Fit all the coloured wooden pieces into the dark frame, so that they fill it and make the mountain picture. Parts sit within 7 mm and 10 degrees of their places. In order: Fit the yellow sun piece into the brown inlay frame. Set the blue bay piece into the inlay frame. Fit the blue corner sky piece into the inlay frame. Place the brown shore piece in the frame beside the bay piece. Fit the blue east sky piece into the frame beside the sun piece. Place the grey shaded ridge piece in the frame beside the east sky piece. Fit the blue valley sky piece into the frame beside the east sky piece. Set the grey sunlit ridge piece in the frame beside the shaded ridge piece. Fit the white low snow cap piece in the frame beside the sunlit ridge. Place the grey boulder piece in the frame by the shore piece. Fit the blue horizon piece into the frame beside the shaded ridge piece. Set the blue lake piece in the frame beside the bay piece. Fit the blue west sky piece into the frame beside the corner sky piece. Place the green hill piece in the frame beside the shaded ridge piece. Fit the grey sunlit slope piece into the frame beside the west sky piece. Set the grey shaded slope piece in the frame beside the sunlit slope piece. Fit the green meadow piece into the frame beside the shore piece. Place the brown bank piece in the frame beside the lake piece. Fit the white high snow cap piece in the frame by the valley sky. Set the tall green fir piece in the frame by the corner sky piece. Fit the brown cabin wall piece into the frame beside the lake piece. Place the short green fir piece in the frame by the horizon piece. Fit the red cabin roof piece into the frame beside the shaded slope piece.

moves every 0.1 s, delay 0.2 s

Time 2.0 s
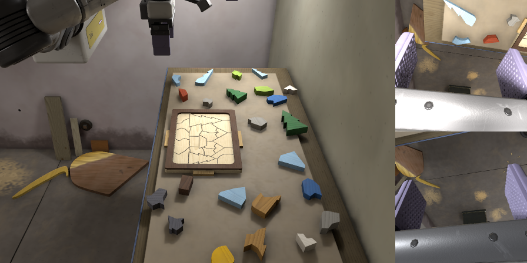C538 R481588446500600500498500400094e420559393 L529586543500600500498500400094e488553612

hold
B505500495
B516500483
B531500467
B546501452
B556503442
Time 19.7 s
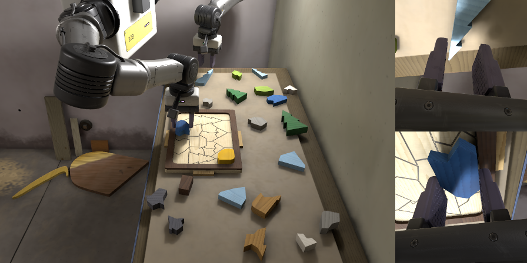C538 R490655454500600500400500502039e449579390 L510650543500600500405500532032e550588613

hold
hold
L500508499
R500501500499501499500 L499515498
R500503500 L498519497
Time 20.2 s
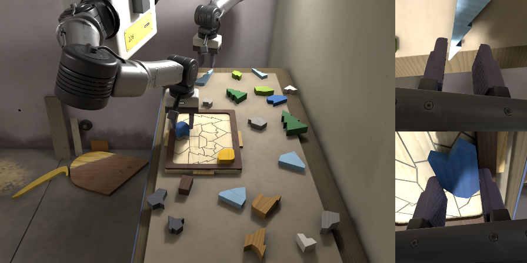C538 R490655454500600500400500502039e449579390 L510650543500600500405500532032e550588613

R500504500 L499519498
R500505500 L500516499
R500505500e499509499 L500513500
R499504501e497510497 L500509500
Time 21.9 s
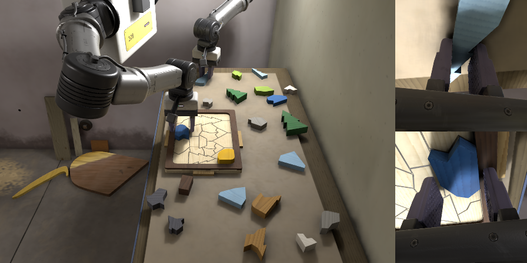C538 R490658454501600499400501503049e449583389 L510661542501600500405501532022e550597611

hold
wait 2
R500497500 L500496500
R500492500 L500491500
R500486500 L500483500
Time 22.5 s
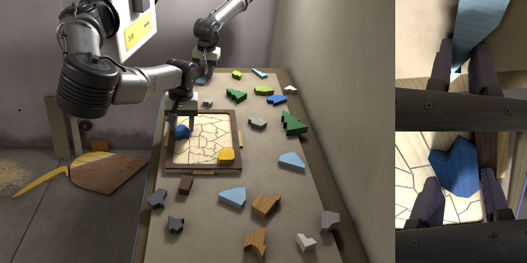C538 R490658454501600499400501503044e449583389 L510661542501600500405500532022e550597611

R501482499500500500510 L500478499
R502482495 L500476496500497501500
R506485488500501500500 L500477489500492501500
R513489474500502500500 L500481476500482500500
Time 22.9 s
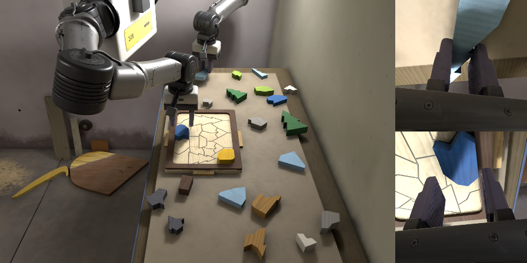C538 R490652454501600500400501503044e447581389 L510654542501600500405501532022e550592611

R520492460500503500500 L500486463500472500500
R526496447500505501500 L500492452500464500500e506496450
R529499441500505500500 L499496447500459500500e504499445
R531500438500505500500 L499498444500456499500e500502443
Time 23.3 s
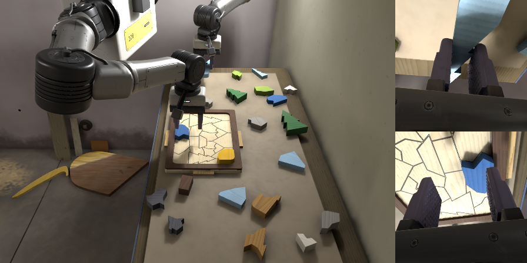C538 R496647441501600500400501506054e440580387 L510646531500600500400500501022e552589602

R531500438500505500500 L499500444500456500500e496506446
R532501437499505500500 L500500444499456500500e493505449
R532503437499505499500e511497502 L500500444499456500500
R532504438499506499500 L500501444499455499500
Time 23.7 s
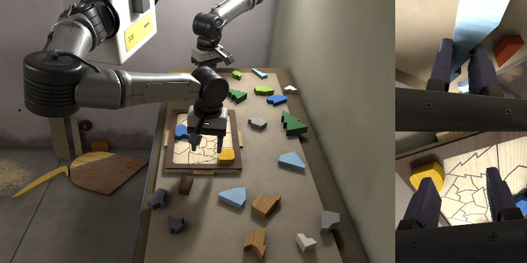C538 R510647412500600500401500515054e436581387 L509646504500600501423500436022e551589574

R532504438499506500500 L500503445500456499500
R532506438500505500500 L500505450500461500500
R532506439500505500500 L500507457499466500500
R529506445499505499500 L500511471499476499500
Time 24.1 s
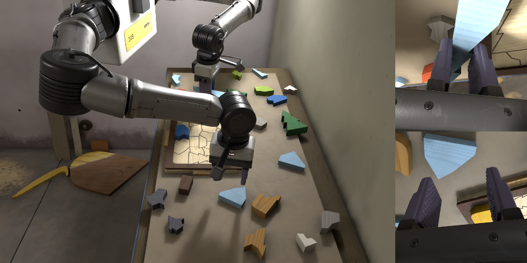C538 R522649389500600500402500522054e442580388 L509646484500600501468501405022e547591559

R525505453499504499500 L501514484499486499500
R517504468 L501516494
R510503483499501500500 L501515499
R505502493 L500511500500500500500
